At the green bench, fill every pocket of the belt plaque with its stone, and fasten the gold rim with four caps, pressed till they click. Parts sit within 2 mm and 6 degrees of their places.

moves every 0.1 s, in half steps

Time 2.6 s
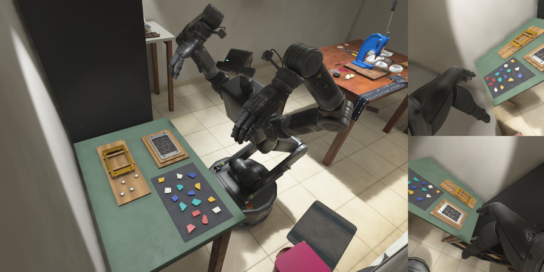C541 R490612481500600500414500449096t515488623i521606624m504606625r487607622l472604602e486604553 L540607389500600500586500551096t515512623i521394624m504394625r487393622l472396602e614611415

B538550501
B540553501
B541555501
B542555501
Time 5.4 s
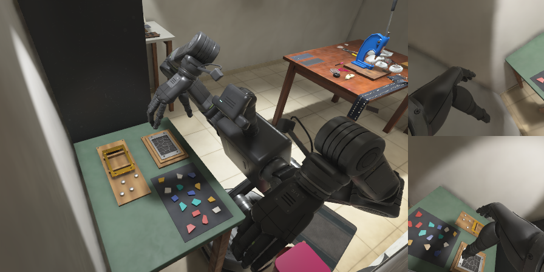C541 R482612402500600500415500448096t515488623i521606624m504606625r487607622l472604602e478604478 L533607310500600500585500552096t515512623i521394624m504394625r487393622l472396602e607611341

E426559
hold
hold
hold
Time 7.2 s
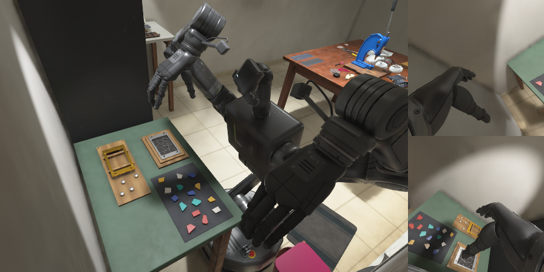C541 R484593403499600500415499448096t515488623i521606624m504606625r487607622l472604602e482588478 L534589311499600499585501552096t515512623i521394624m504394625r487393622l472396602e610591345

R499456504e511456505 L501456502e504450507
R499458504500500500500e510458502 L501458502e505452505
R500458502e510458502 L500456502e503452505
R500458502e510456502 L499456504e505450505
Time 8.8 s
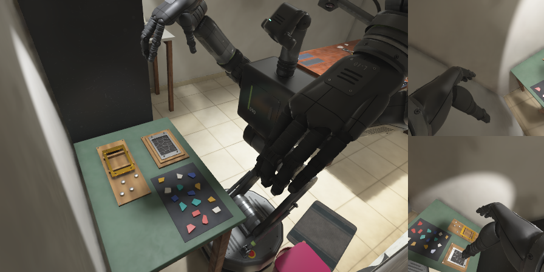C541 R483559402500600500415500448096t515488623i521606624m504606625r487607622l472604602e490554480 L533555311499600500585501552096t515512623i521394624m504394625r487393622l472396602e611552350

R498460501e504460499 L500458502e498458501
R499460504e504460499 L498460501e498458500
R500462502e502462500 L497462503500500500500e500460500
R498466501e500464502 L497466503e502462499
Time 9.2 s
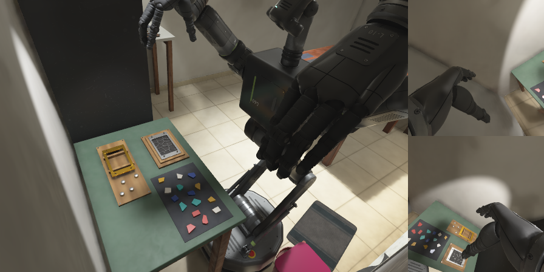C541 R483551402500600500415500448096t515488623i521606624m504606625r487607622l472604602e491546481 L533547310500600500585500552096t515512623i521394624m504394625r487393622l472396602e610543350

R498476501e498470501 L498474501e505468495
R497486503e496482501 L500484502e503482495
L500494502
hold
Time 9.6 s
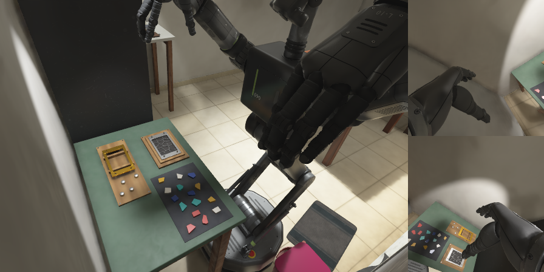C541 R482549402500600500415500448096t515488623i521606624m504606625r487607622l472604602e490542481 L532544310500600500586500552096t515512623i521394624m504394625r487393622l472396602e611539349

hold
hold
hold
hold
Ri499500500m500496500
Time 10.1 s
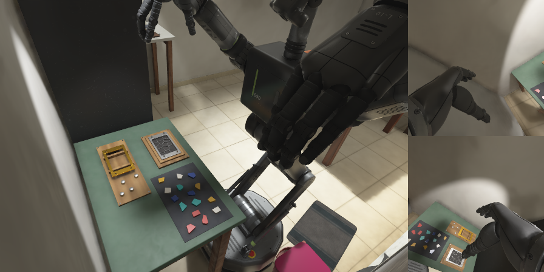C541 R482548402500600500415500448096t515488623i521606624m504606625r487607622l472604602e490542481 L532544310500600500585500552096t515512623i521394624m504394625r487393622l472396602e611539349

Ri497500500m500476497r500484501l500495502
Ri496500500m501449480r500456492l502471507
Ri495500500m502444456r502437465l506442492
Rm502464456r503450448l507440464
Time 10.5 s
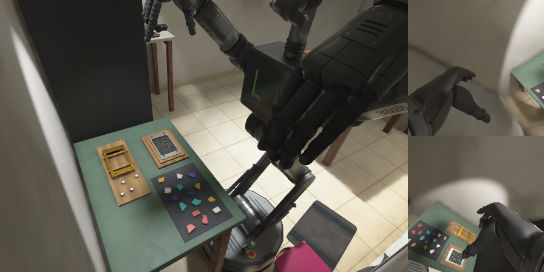C541 R482548402500600500415500448074t515488623i516605624m505550596r488551603l475560605e490542481 L532544310500600500585500552096t515512623i521394624m504394625r487393622l472396602e611539349

Rm501486471r503476456l505464455 L501496504500500498500
Rr501496478l501492466
Rm500499495l500501488 L501498504500500500500
Rr500501496l501500495
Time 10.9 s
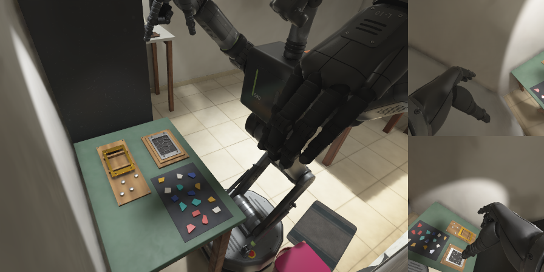C541 R482548402500600500415500448072t515488623i515605624m506544576r490540570l478539563e490542481 L533544310500600500585500552096t515512623i521394624m504394625r487393622l472396602e611539349

Rl501500496
Rr500500498l500501497
Rr500500499l500500499
L499496504
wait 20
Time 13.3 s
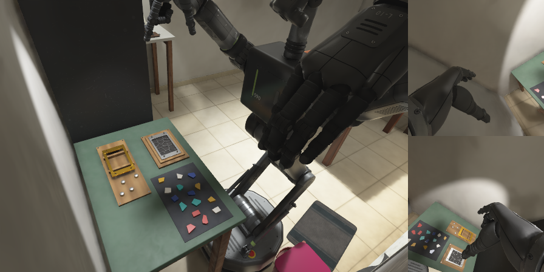C541 R482548402500600500415500448072t515488623i515605624m506544575r490540567l479539560e490542481 L533543310500600500585500552096t515512623i521394624m504394625r487393622l472396602e611539349

R499506506497500503500t500502501i500494502
R495516511497498505500t500507502i500487502e490500524
R487542522497494503500t500512501i500484498e477510546
R478566532498492501500t500513501i500488496e462528557
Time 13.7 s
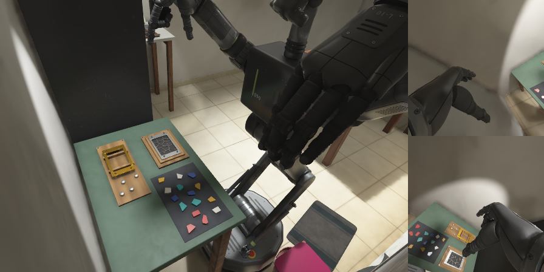C541 R481552404497600499416497446060t515493624i515593626m506544575r490540566l479539560e488543486 L533543310500600500585500552096t515512623i521394624m504394625r487393622l472396602e611539349

R470592540500490500500t500510500i500491490e448550562
R465602543500488500500i500490484e446560565
R465610545500486498500i501489487
R467608546500486498500t500500497i501490492
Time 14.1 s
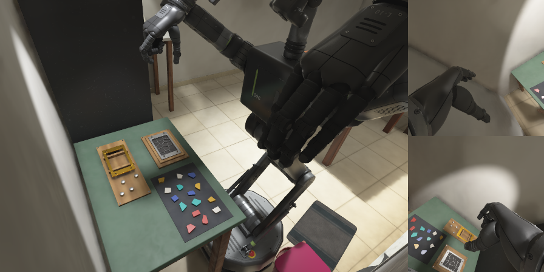C541 R474573412497600498420497440042t515504625i516578610m506544575r490540566l479539560e477554500 L532543310500600500585500552096t515512623i521394624m504394625r487393622l472396602e611539349

R466610548500486500500t500504494i501491498
R466608548500486500500t501510486i501496499
R466610548500486500500t501511484i501497500
R465608545500488500500t500510487
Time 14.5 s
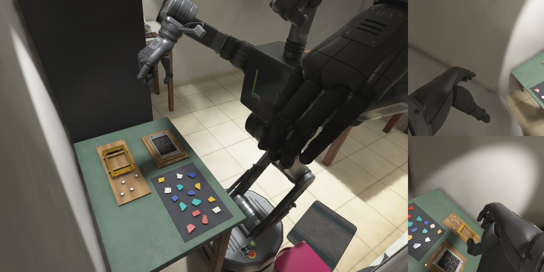C541 R467596421498600498427497432029t516514613i517571607m506544575r490540566l479539560e470570514 L533543310500600500585500552096t515512623i521394624m504394625r487393622l472396602e611539349

R465608545500488500500t501509493
R465608545500486500500t500504500i500499500l500500499
R467608546500486500500t500500499i500496499m500500498r500500499
R467608546500488500500t500499500i500499500m500500499
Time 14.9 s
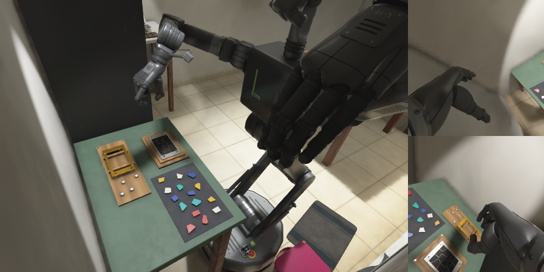C541 R460619430498600498434497425021t516520608i517569608m506544574r490540566l479539560e470585527 L532543310500600500585500552096t515512623i521394624m504394625r487393622l472396602e611539349

R467608546500488500500t501503499
R467610546500486500500m500500501
R465608543500486500500t500504499
R465608543500488500500
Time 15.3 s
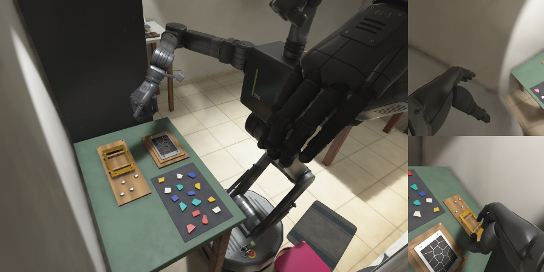C541 R453642439498600498441497419018t517523607i517569608m506544574r490540566l479539559e473596539 L532543311500600500585500552096t515512623i521394624m504394625r487393622l472396602e611539349

R465608543500488500500e520528538
R467608544500486500500e519522533
R470598540498488500500e515520524
R475582535498490500500
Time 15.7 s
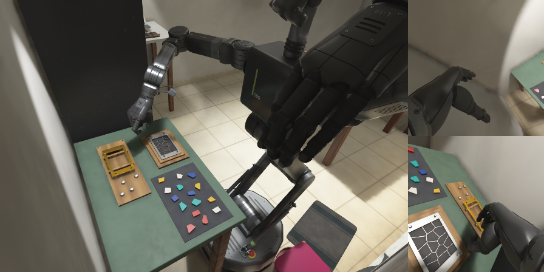C541 R446664447499600497449497414017t517524606i517569608m506544574r490540566l479539559e477602545 L532543311500600500585500552096t515512623i521394624m504394625r487393622l472396602e611539349

R482556523500494502500
R491528512
R497508503
R500500502500500500500
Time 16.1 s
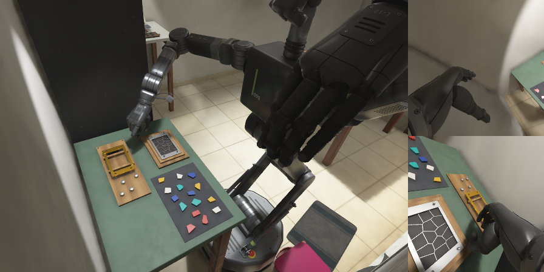C541 R443672451498600497451497413017t517524606i517569608m506544574r490540566l479539559e478604546 L532543311500600500585500552096t515512623i521394624m504394625r487393622l472396602e611539349

hold
hold
R500498500
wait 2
R502496500
hold
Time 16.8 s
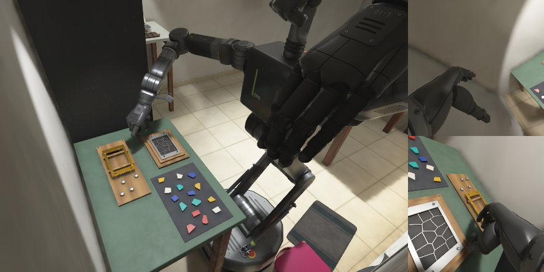C541 R443672451499600497451497413017t517524606i517569608m506544574r490540566l479539559e478604546 L532543311500600500585500552096t515512623i521394624m504394625r487393622l472396602e611539349

hold
hold
R506498493500502500500t501504500i500497500
R516498485500506500500t500501500i500497499m500500499
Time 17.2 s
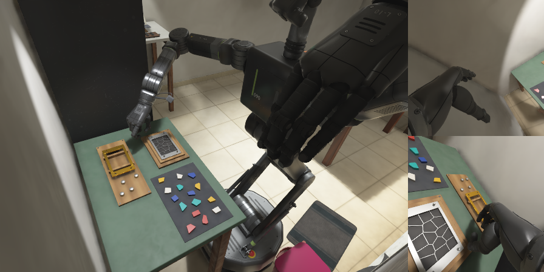C541 R444672450498600497451497413015t517526606i517568608m506544574r490540566l479539559e477604546 L532543311500600500585500552096t515512623i521394624m504394625r487393622l472396602e611539349

R538500468500516500500i500498500m500499500
R559500452500528500500t500499500
R579500434500536500500t500502499i500497499m500500499r500500499l500500499
R586498424500542500500t501502500i500499500m500501500r500500501l500500501
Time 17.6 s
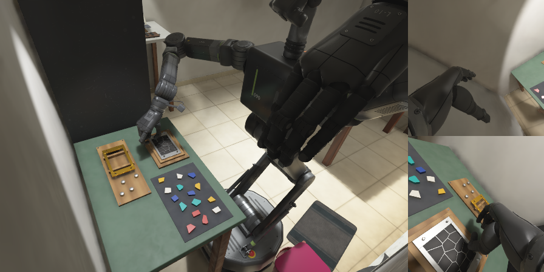C541 R457672439498600498434497425013t517526606i517565607m506543573r490540565l479539559e474607539 L532543311500600500585500552096t515512623i521394624m504394625r487393622l472396602e611539349

R591498419500544500500t500502500i500498499m500500499r500501500l500501500
R593498419500546500500i500501501m500500501r500500501l500500501e462534366
R592498423500546500500t500501500i500499500e474536350
R593498421500546500500i500501500
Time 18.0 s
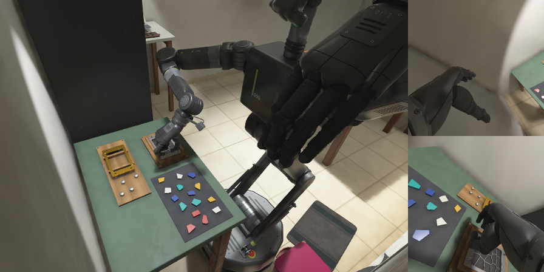C541 R476672422497600498414497450011t517528606i518565608m506543574r490540566l478539560e466615513 L532543310500600500585500552096t515512623i521394624m504394625r487393622l472396602e611539349

R592498423500544500500e507536329
R592500423502544500500e517502323
R592510423502544500500e532478321
R585522428500542500500e549474337
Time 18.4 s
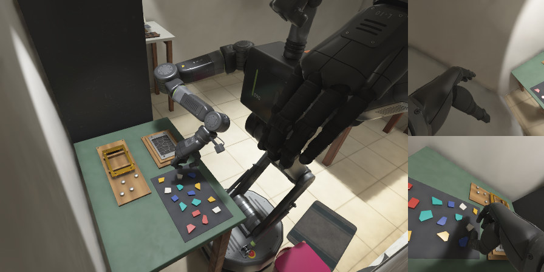C541 R494674406497600500402497479011t517528606i518566607m506543574r490540566l478539560e470617477 L533544310500600500585500552096t515512623i521394624m504394625r487393622l472396602e611539349

R571538441500534500500e553484371
R553546457500526500500e549492405
R530542478500514500500e533504446
R514530493498506500500e518510477
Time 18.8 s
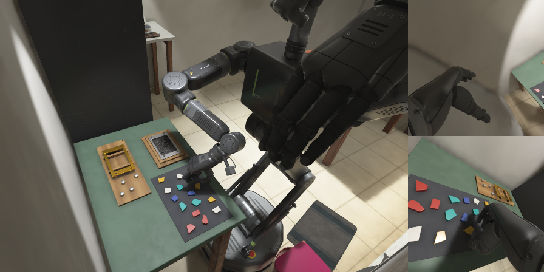C541 R504682398496600501400496494011t517528606i518566607m506543574r490540566l478539560e479615456 L533544310500600500585500552096t515512623i521394624m504394625r487393622l472396602e611539349

R504516501
R501506502
hold
hold
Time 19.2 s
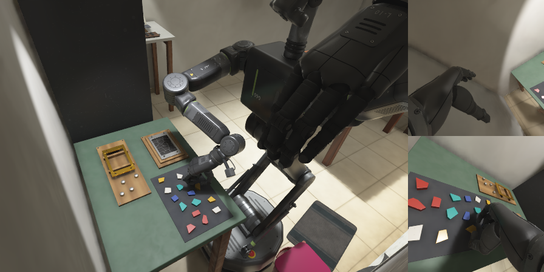C541 R504684398497600500400497495011t517528606i518566607m506543574r490540566l478539560e480617456 L532543310500600500585500552096t515512623i521394624m504394625r487393622l472396602e611539349

hold
hold
hold
R499498504
R499498504
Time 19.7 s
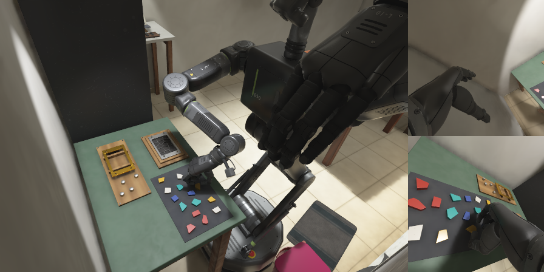C541 R504684398497600500400497495011t517528606i518566607m506543574r490540566l478539560e480617456 L533543310500600500585500552096t515512623i521394624m504394625r487393622l472396602e611539349

R499498504
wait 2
R501504504
R501512504
R501514504500502500500
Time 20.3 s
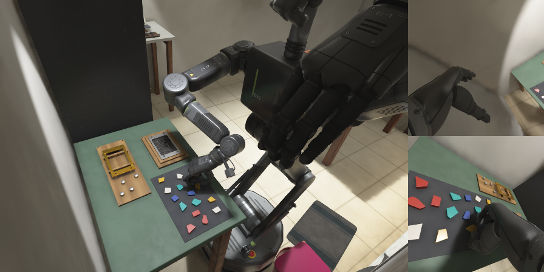C541 R504685399497600500400497495011t517528606i518566607m506543574r490540566l478539560e480617456 L533543310500600500585500552096t515512623i521394624m504394625r487393622l472396602e611539349

R500512502
R500506502
hold
R501500502
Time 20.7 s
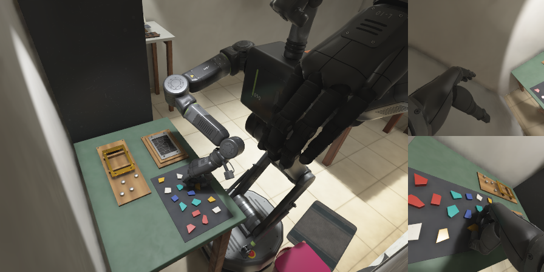C541 R504687399497600500400497495011t517528606i518566607m506543574r490540566l478539560e480618456 L533543310500600500585500552096t515512623i521394624m504394625r487393622l472396602e611539349

Rt500504501i500496501
hold
Rt500504500i500495500
Ri501494500
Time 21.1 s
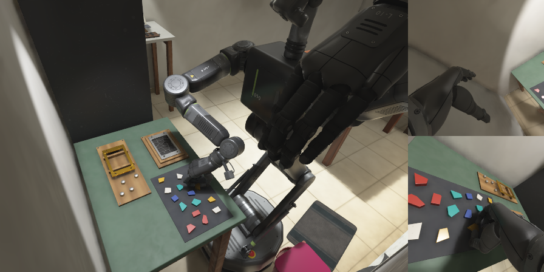C541 R504687399497600500400497495006t517532607i518563608m506543574r490540566l478539560e480618456 L533543310500600500585500552096t515512623i521394624m504394625r487393622l472396602e611539349

Rt500502500i501494500
Rt500498499i500499499
Rt500501498i500497497m500500498r500501498l501500498
Rt501502498m500500497r500500497
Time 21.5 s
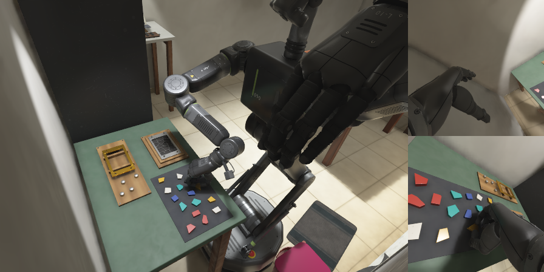C541 R504687399497600500400497495006t517530606i518561608m506543574r490540566l479539560e480618456 L533543310500600500585500552096t515512623i521394624m504394625r487393622l472396602e611539349

Rt501504499i501496499m500500497l501500497
Rm500500497r500500497l501500497
Rm500500497r500500497
Rm500500497l500500498
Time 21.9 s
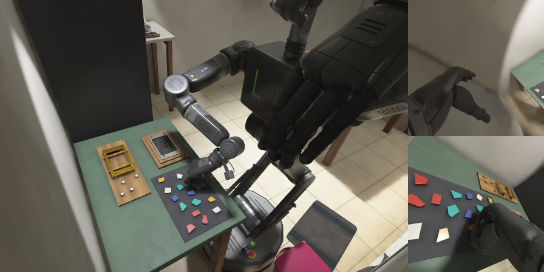C541 R504687399497600500400497495006t518531606i518561609m506543570r491540562l480539556e480618456 L533543310500600500585500552096t515512623i521394624m504394625r487393622l472396602e611539349

Rm500500497r500500497l500500498
R500496502
R500488502m500500497r499501498l500501498
R499476504
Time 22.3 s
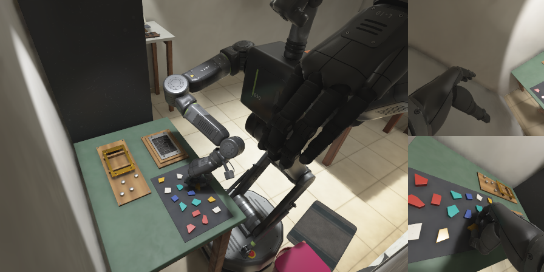C541 R504686398497600500400497495005t518532607i518561609m506544567r491540559l479539554e480618456 L533544310500600500585500552096t515512623i521394624m504394625r487393622l472396602e611539349

R493464513500496500500
R484456525500494500500m500501499r500501499l500501499
R468460548500488500500
R453468569500482500500
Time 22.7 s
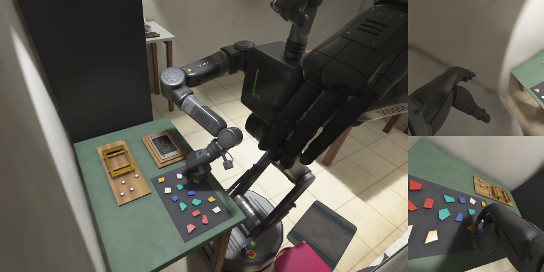C541 R501679403497600500400497491006t518531607i518561609m506544565r490541558l478541553e475612461 L533544310500600500585500552096t515512623i521394624m504394625r487393622l472396602e611539349

R441482587500476500500r500501499e448440597
R435492594500476500500e453440612
R434498596500476500500e462450625
R436500598502474499500e474476644
